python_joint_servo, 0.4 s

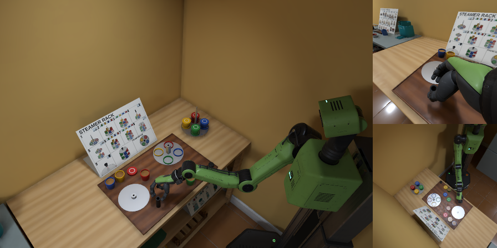R joints 29 -9 77 -61 33, 677 -39 96, 18 46 -87, 93 -37 0, 34, tips 15 22 125, 24 71 125, 6 71 126, -10 40 66. Torso joints 719. Base. Camera 509 647 1259, 5 -72 -69, -99 -11 4
arm.servo_j([0.512, -0.155, 1.347, -1.069, 0.574])
arm.gripper.move(0.034)
arm.move_thumb(0.015, 0.022, 0.125)
arm.move_index(0.024, 0.071, 0.125)
arm.move_middle(0.006, 0.071, 0.126)
arm.move_ring(-0.010, 0.040, 0.066)
torso.move(0.719)
base.move(0.000, 0.000, 0.000)

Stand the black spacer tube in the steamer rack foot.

arm.servo_j([0.500, -0.152, 1.294, -1.002, 0.580])
arm.move_index(0.023, 0.071, 0.126)
arm.move_middle(0.006, 0.072, 0.126)
